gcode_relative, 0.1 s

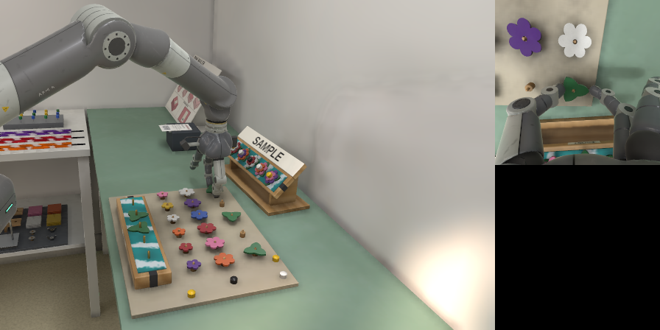R 597 448 35, -1 4 -100, -24 97 4, 44, tips 0 -35 176, 30 122 159, 0 32 178, -30 124 157. Base. Camera 512 -727 585, 14 92 -38, 99 -13 7

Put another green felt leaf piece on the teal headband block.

G91 G1 X0.0 Y0.0 Z0.0 A0.0 B0.0 C0.0 S27.9
M100 (thumb) 0.0 2.4 -0.9
M100 (index) 0.0 -2.3 2.1
M100 (middle) 0.0 -3.6 -1.9
M100 (ring) 0.0 -1.9 1.9
